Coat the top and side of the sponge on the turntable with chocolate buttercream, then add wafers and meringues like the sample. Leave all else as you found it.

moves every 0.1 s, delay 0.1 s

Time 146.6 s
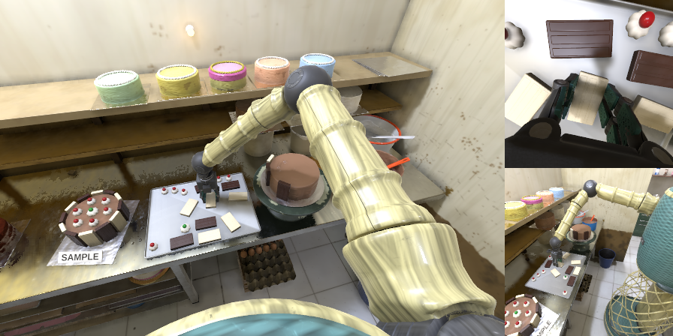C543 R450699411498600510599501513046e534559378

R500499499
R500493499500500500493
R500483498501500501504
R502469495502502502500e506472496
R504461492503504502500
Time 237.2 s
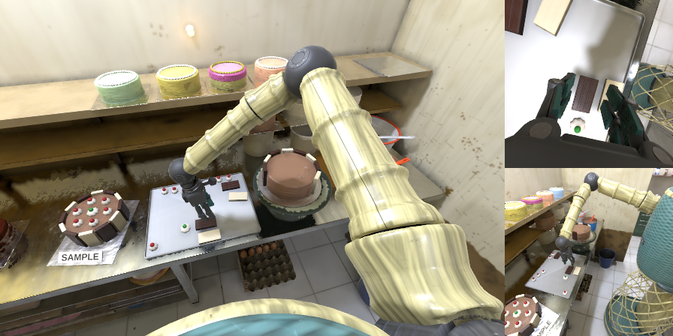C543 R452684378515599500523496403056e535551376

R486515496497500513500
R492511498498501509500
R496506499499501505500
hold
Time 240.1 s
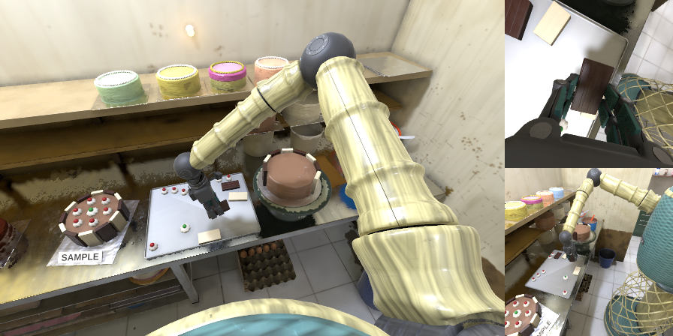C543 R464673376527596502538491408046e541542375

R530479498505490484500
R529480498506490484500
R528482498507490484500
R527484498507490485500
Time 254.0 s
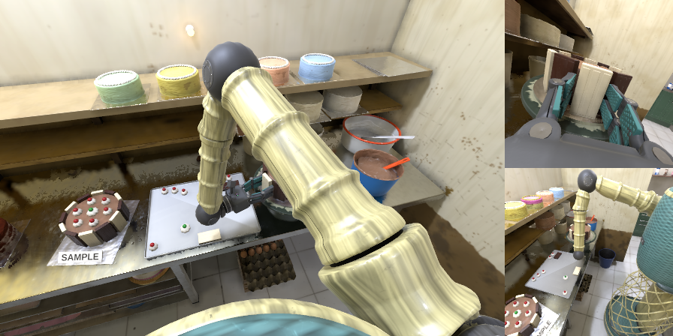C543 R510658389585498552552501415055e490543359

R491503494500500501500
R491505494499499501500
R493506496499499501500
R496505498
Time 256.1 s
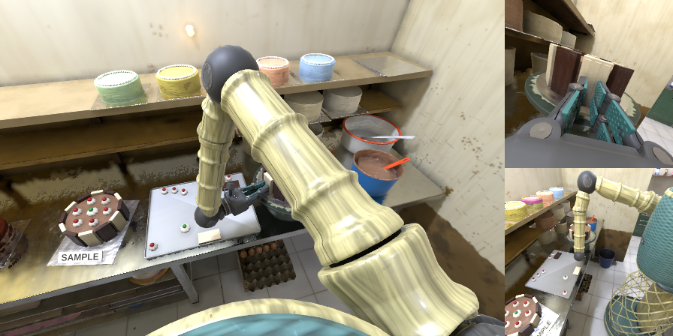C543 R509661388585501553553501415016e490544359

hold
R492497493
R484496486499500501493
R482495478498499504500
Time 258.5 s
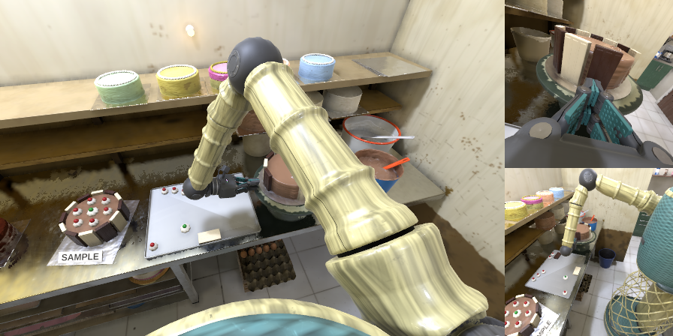C543 R500663398592526529530501405000e502543365

R501503526500507501500
R501503518500504501500
R501503510500502501500e496503499
hold
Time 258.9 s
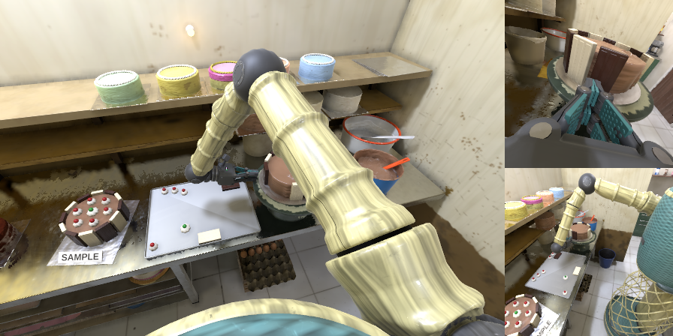C543 R500663409595526519519501402000e504548368

hold
hold
hold
R495491501
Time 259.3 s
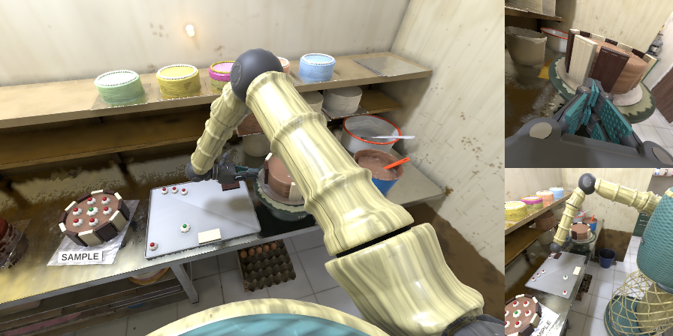C543 R500662410595526518519501402000e503547367

R490481500499500502509
R487478495499500505500
R488485487498500508515
R488494481497500512500
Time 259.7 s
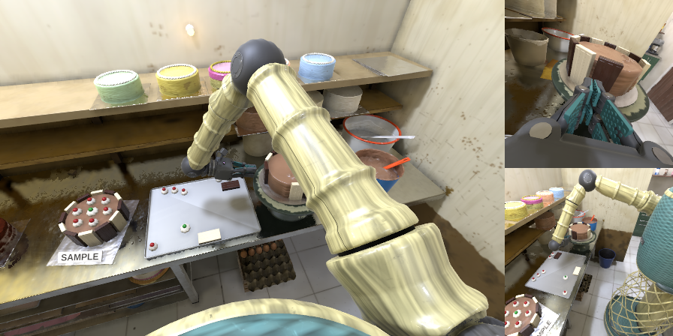C543 R496656409594530518519500402005e504542365

R488503477497500516510
R487507474496499518500
R486508473496499518509
R485509473496500518500
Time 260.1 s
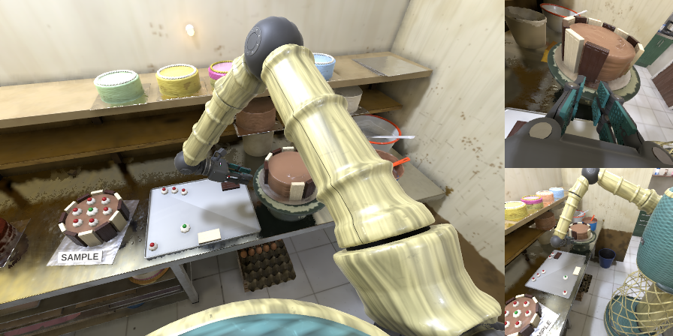C543 R491656399584551518521500402024e512533365

R484511474495500518508
R483513474494500519500
R483515475494500519506
R482516475495500518500
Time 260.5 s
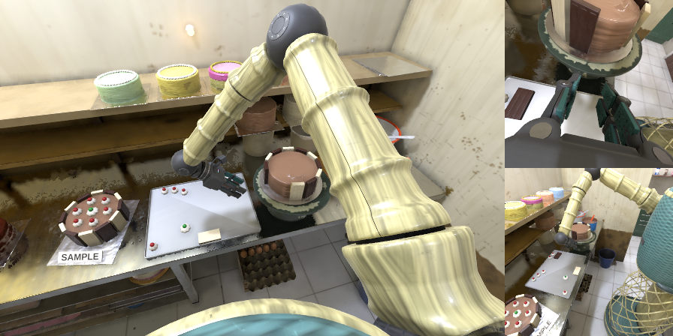C543 R484661388567572515522499402040e523529367

R480518475495500518505
R478520476494500519500
R477521477494500519503
R477523478493500518500
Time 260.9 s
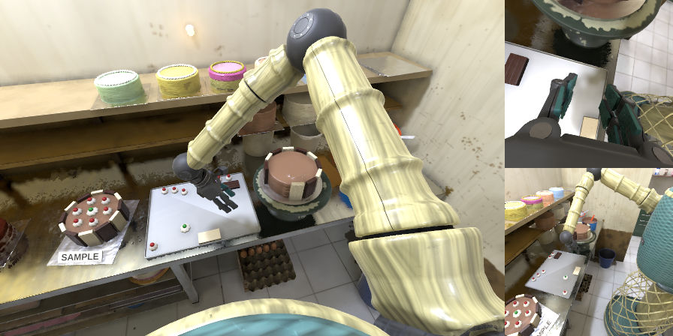C543 R475668378546589509524497403050e533532371

R476525478493499518500
R474528479494500518500
R473529479493500518500
R476526483494500516500
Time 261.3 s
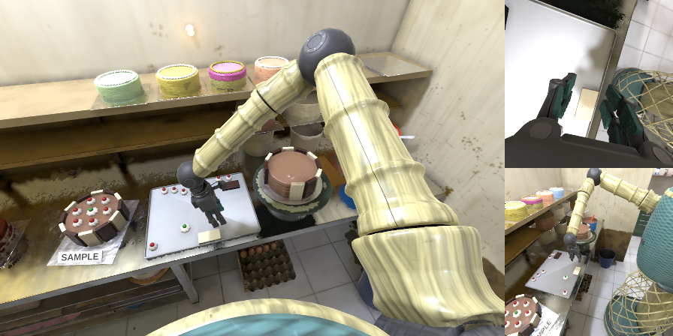C543 R464679368521598500525495403053e540542375

R481522487495500513503
R488515492497500508500
R493508496498500505500
R497503498
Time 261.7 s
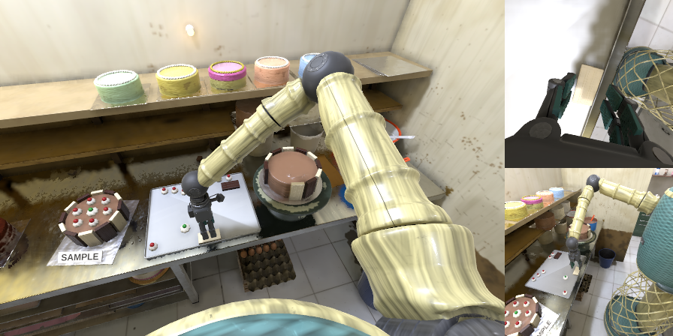C543 R456688362503600493527492404056e544552377

hold
hold
hold
R500508500
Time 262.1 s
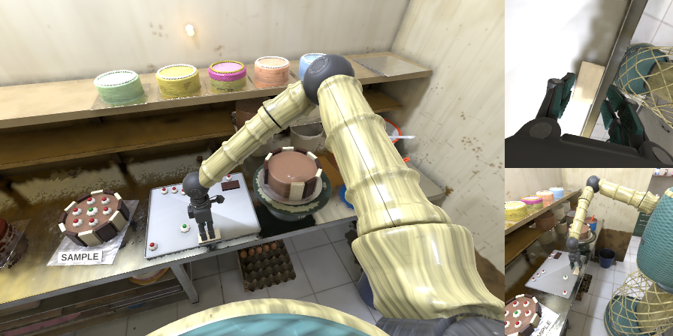C543 R455688362501600492527492404056e545553378

R500516500
R500519500
R500518500
R500514499
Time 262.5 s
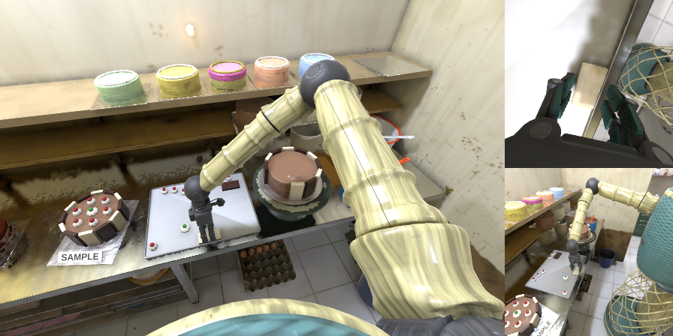C543 R455694362501600491527491404056e543557378

R500509499501500500500
hold
R500501500
hold
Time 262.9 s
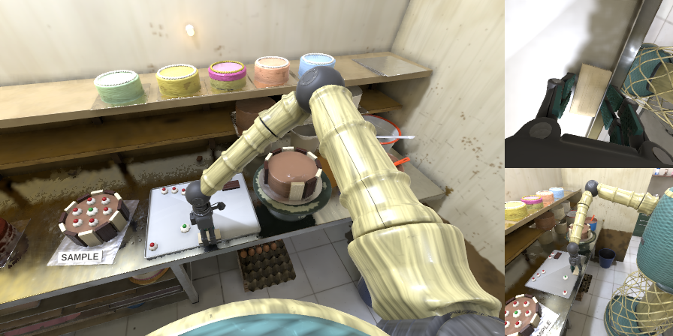C543 R455698362501600492527492404056e541560379

R500500500500500500486
hold
hold
R500501500500500500492
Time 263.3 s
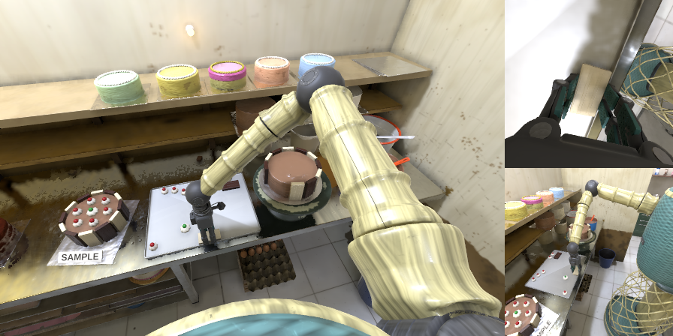C543 R455698362501600492527492404047e542560379

R500497500
R500490500
R501477500500500498504
R504463501501500496500
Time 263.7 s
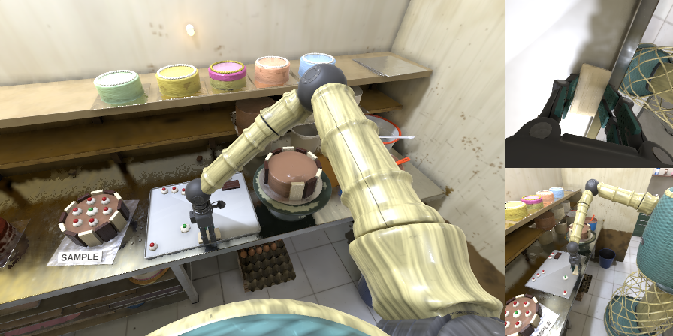C543 R455693362502600492527492404046e543556378

R510459502502498492500
R516463503502497487500
R520469504503496483500
R521472505504496481500
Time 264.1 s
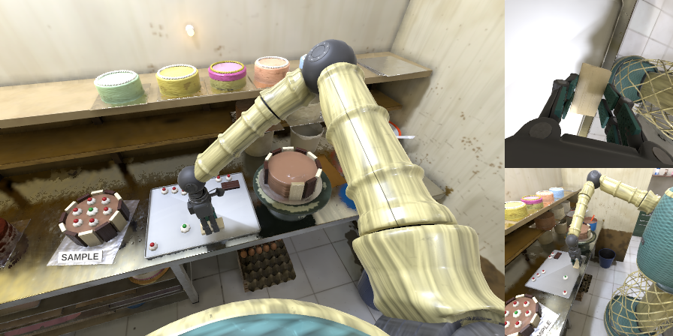C543 R462677363519598497529491405046e541542375

R521475506505496481500
R522476507505495481500
R522478507505495481500
R521480508506495481500
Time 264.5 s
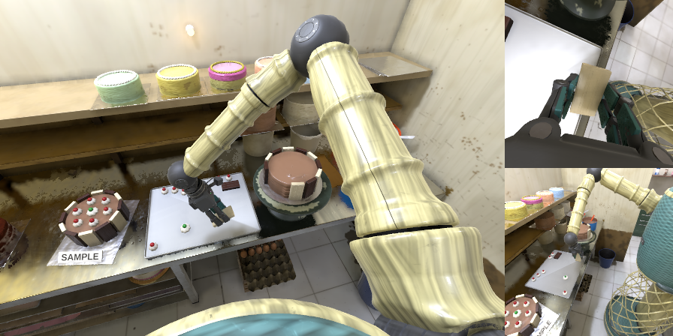C543 R470668366541591505532490406046e534534371

R520481508507495481500
R520482509507496482500
R520485509507496482500
R520487510508496482500
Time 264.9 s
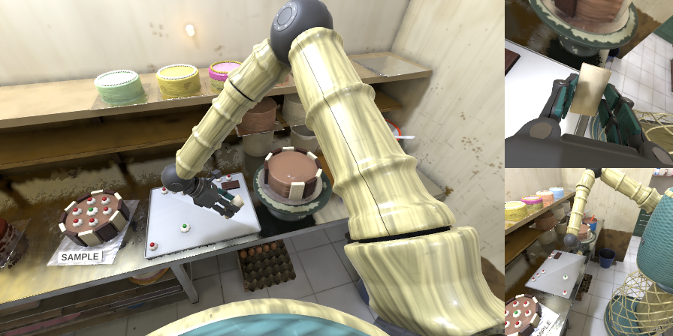C543 R480661370563576516536491407046e523527366

R519488511509495482500
R518489511509495482500
R518491510509496483500
R519493511509496483500
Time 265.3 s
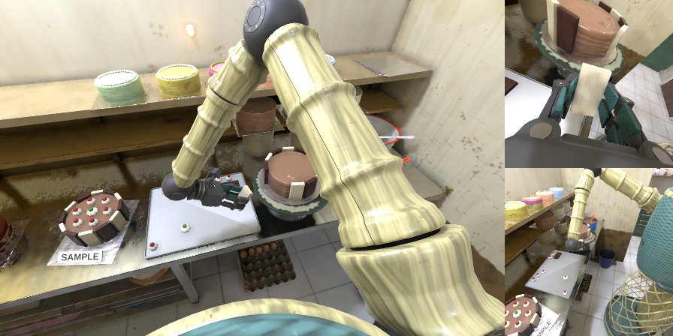C543 R488656374578555530540493408046e510524361

R518495512509496483500
R517496513510496484500
R517497513511496484500
R517498513511497484500
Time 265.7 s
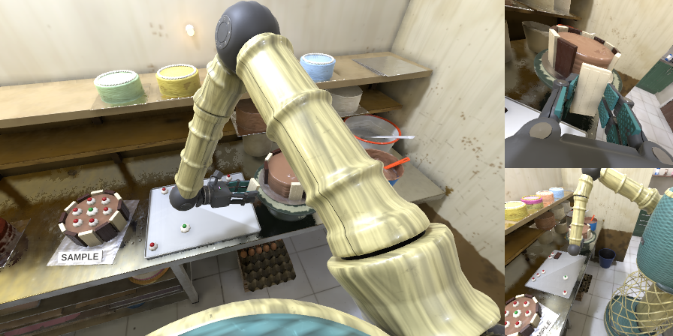C543 R496654380587530540543496410046e498527357

R515500512510497485500
R513502511509497487500
R510501509507498490500
R506501505504498494500
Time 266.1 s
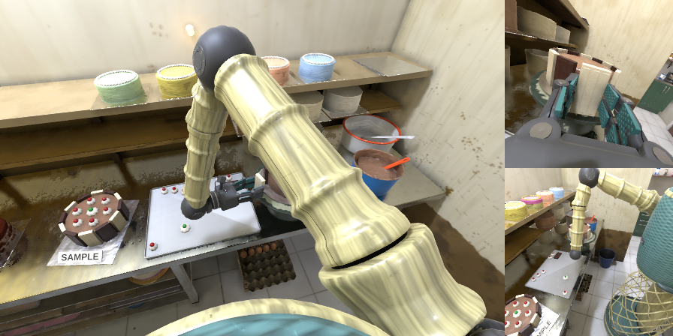C543 R502654385589506546546500411046e488535355

R503500502502499497500
hold
hold
hold
R506502503
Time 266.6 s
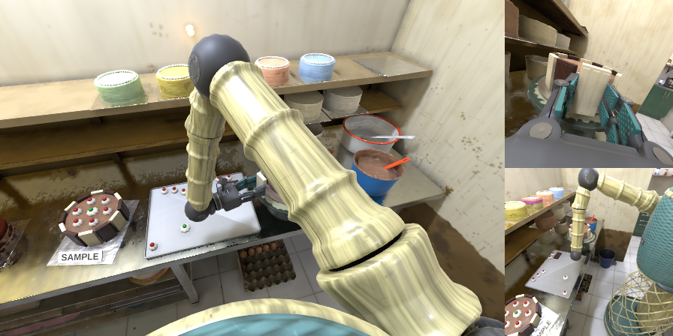C543 R504654386588501547547501412046e485539355

R512504507
R515505509
R514506509
R510505506
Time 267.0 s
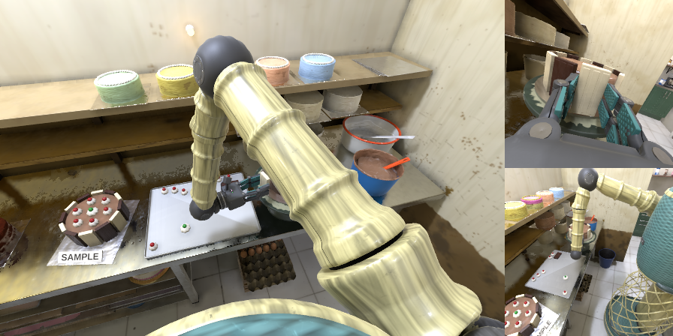C543 R509656389588501547547500412046e488540357

R506504503500501500500
hold
R501501501500500500510
R500501500500500500508
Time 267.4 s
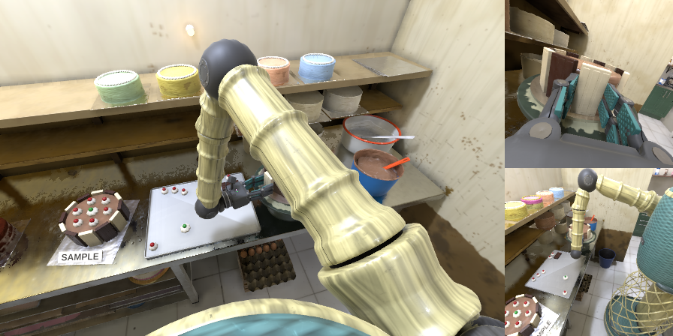C543 R511658391589501546546501411046e489541358

hold
hold
hold
R496500496
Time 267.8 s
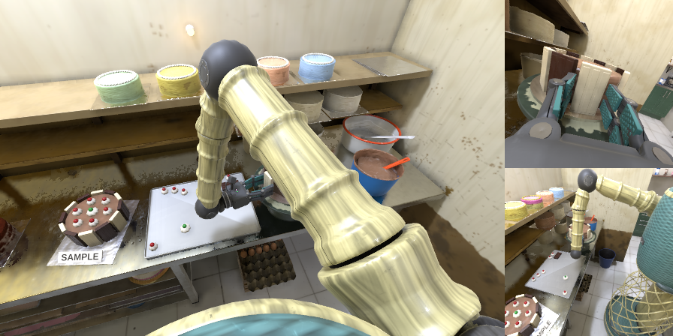C543 R511658391589501546546501411054e489541358

R491501494500499500500
R491503494500496500500
R494505495500494500500
R498505497500494500500
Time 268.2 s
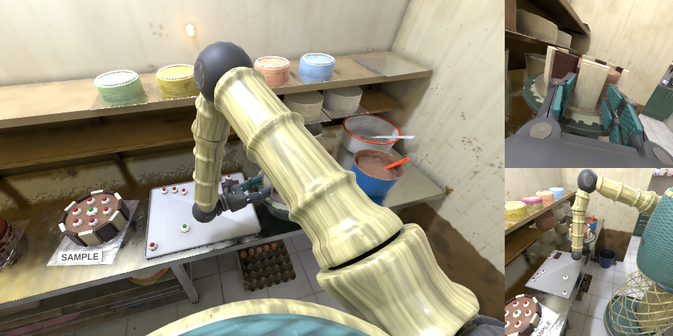C543 R508659388587501549549501413054e487542357

R499504499500495500500
hold
R500501499
R500500499500500500462
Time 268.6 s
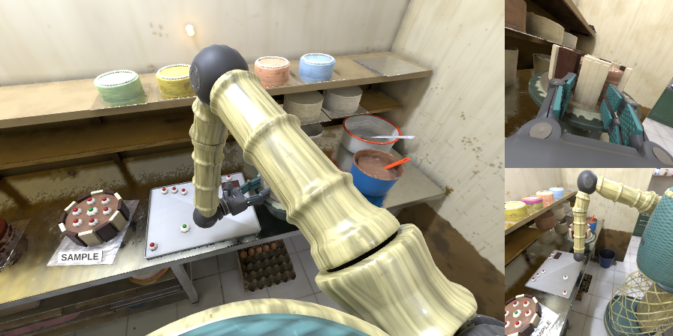C543 R507660388584501554554501416054e485543356

R500500500
hold
hold
hold
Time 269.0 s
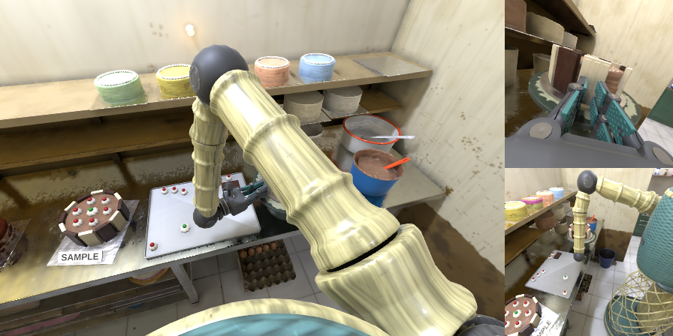C543 R507660388584501554554501416016e484543356

hold
R501500500
R504500502
R508500505
R510500506
R508500505
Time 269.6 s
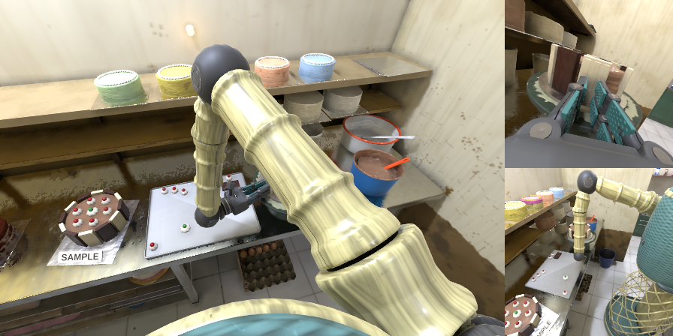C543 R509660389584501554554501416016e486543357

R504499503
hold
hold
hold
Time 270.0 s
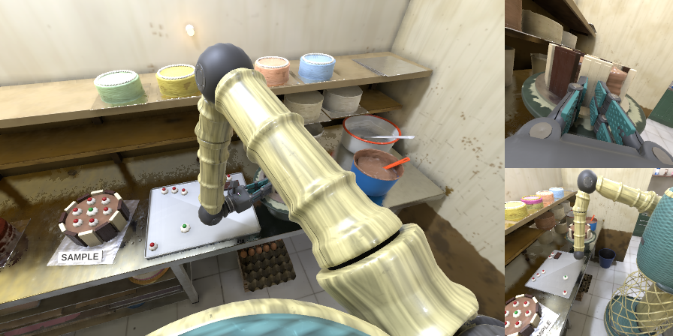C543 R512660391584501554554501416016e487543357

R489498494499499501500
R478495489498499502503
R473494493495497504500
R474495500492496507507
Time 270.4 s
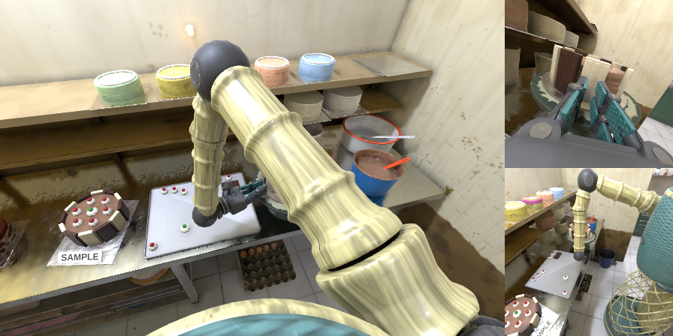C543 R505659388583504555556500417019e485541356

R476497507489495510500
R477499510487494511504
R477500512486493511500
R476501514486493511503
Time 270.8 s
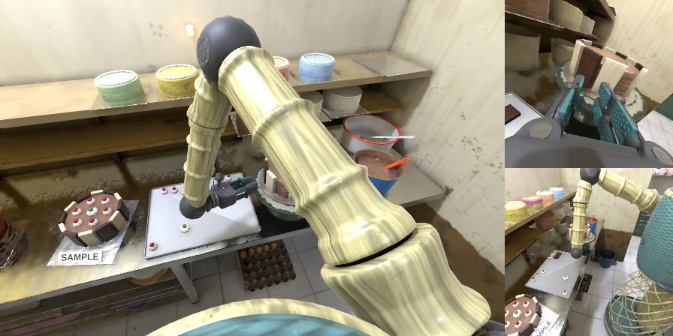C543 R494658391576525560563494422028e490532355

R477503516486493511500
R478505518486493511504
R479507519486493510500
R480509522487492510503
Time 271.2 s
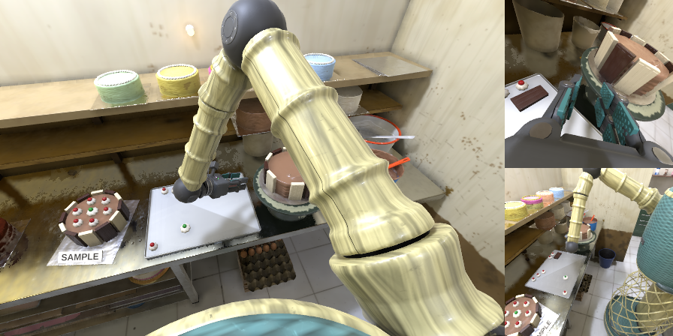C543 R484659398564549559572489431035e501526358

R480511524487492511500
R481514526487492511500
R483517529488491511500
R485520532488491511504
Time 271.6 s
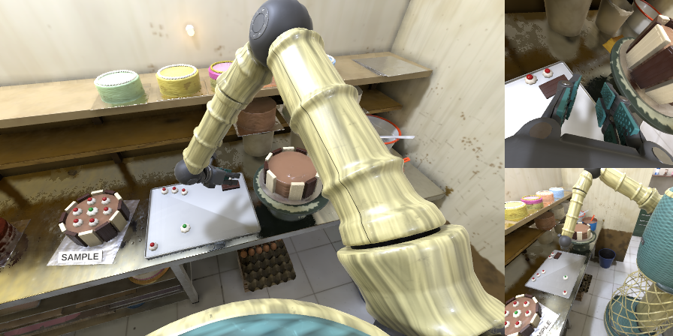C543 R475664409549568554581488442038e513526363

R487523536488490511500
R489527539489489511500
R491530541490489511500
R493532541491489511500
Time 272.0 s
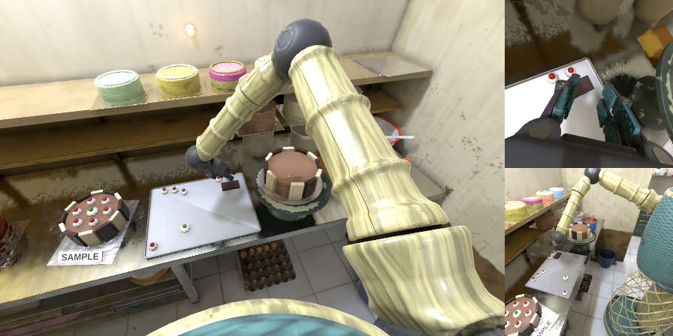C543 R469675425530583547590492457042e525535370

R497529536493491510500
R499524530495492508500
R499515519497495506500
R500507509499497503500
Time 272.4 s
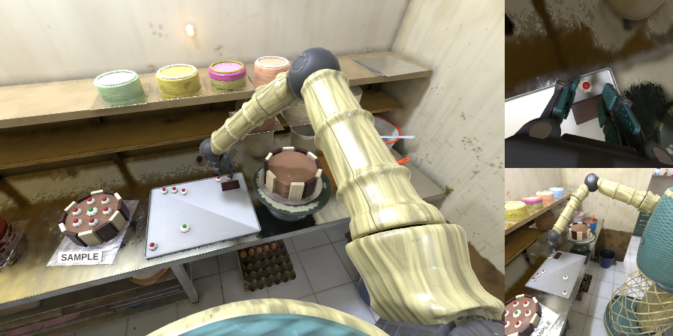C543 R467686440513591540595500469042e536551376

hold
R501501500
hold
hold
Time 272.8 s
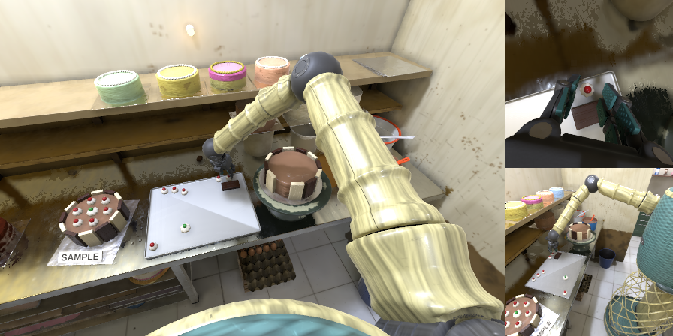C543 R467687441511591541596501471042e537552377

R500500500
hold
R500501500
R501507503
R502514507
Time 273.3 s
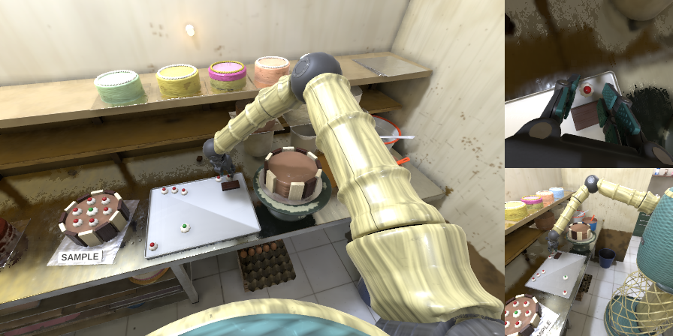C543 R467688442511591541596501471042e537553377

R502519508
R502519508
R501514506
R501508504
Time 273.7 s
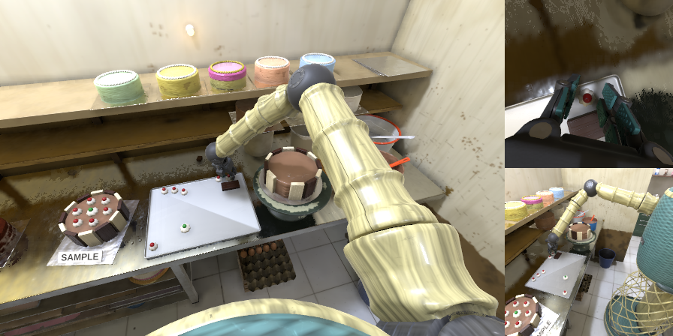C543 R468695445512591540596501471042e536558378

R501503502
hold
hold
R499500499500500500486
hold
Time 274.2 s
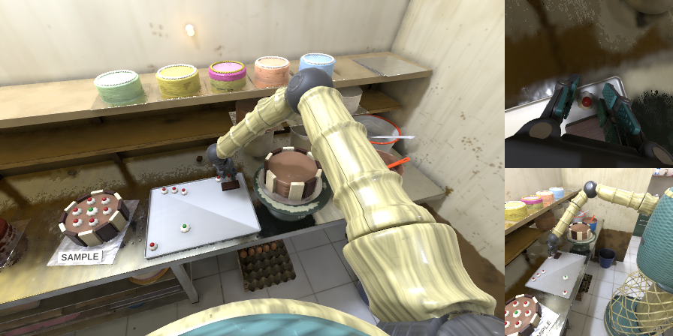C543 R469697446511591541596501471042e535560378

hold
R500499500
R500498500
R499493497500500500497
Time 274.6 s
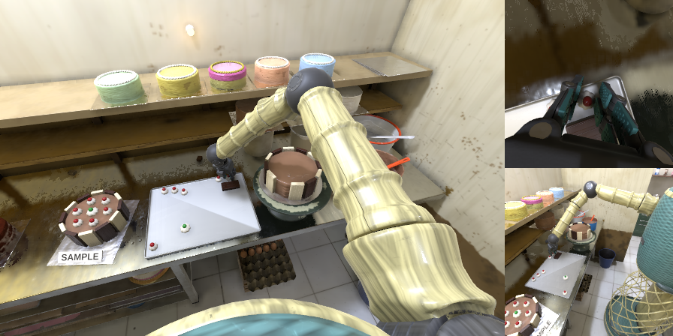C543 R468697446511591541596501471030e535561378

R498485493
R498471489500501501500
R498460485500503501500
R502452486501506502500
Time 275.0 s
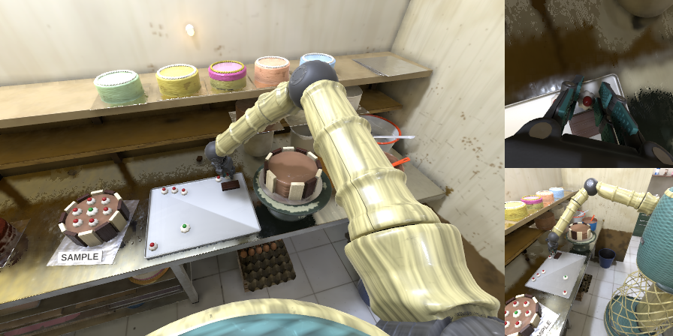C543 R468690443511591541595502470030e537554377

R507450489501510503500
R511449491500512504500
R514449491500514503500
R517450490500515503500
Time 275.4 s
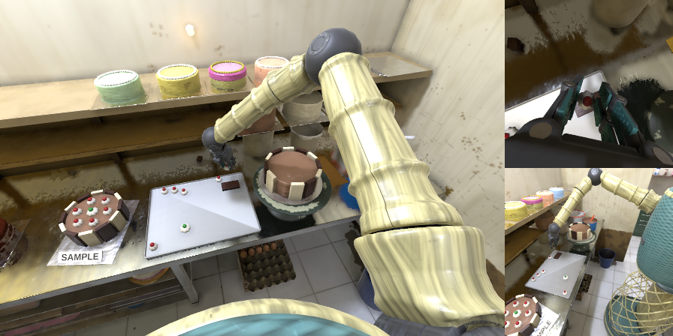C543 R471669437512591541591507459030e545538374

R519452489501516503500
R523454488501517502500
R527456486500518501500
R530462485500519500500
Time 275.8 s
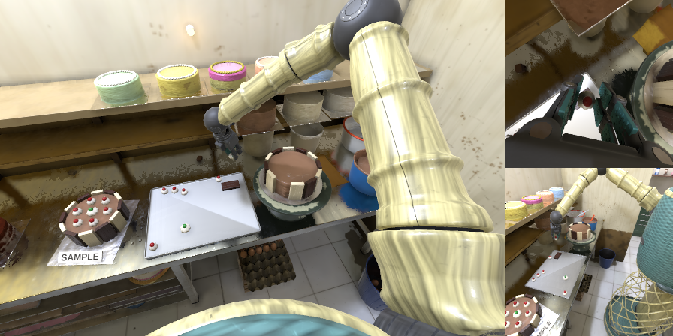C543 R479648433517591539578512439030e555523368

R532467484500519500500
R535474484499519499500
R537479483498519498500e519481487
R540486482497519498500e519485488
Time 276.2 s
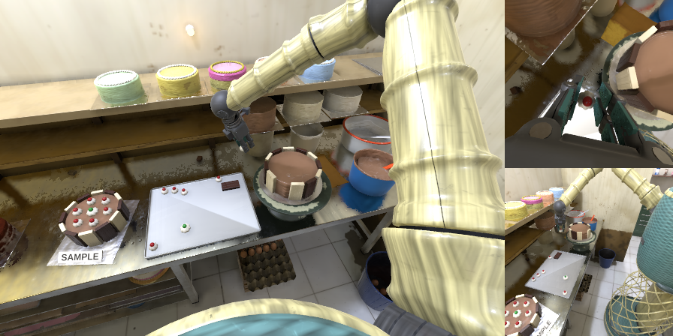C543 R495632425527591532556512418030e567510360

R541491481497519498500
R543497480496519497500
R543501481495518497500
R538504483496515498500
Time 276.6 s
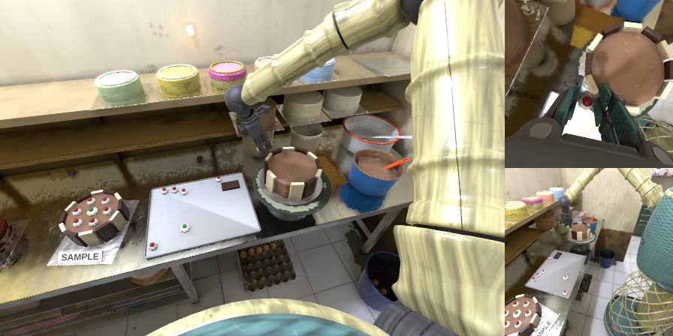C543 R511629418536591520534508406030e575507357

R530506486496512498500
R520505491497508498500
R509502496498504499500
hold
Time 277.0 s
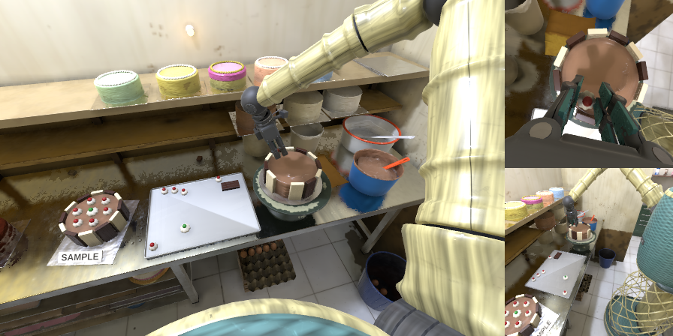C543 R524631412540591509518502402030e582507355

R500500499
R500500499
hold
hold
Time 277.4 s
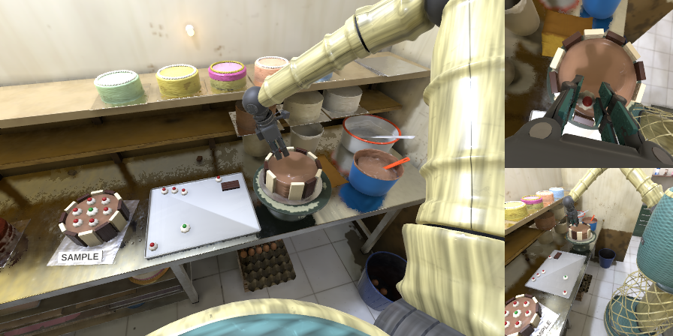C543 R525631412541591508516501401030e583508355

hold
R500508500501500499500
R499517499
R499521499501500500500
R499520500501500500500
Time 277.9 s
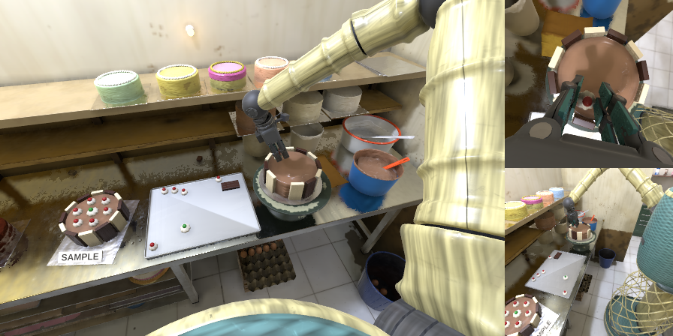C543 R525635412541591508516502401030e581509357

R500516499
R499511499501500500500
hold
R499500499500500500508
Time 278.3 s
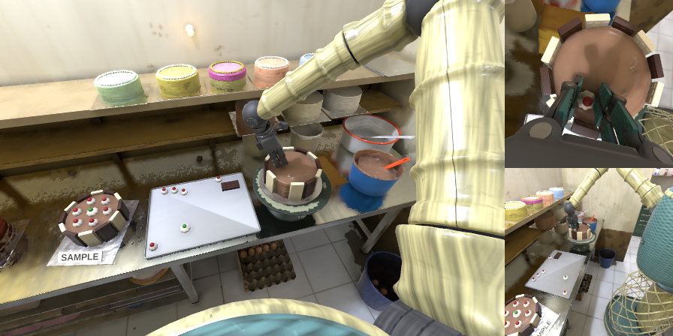C543 R525643412541591509516503401030e579512359

hold
hold
R500500500
R500499500
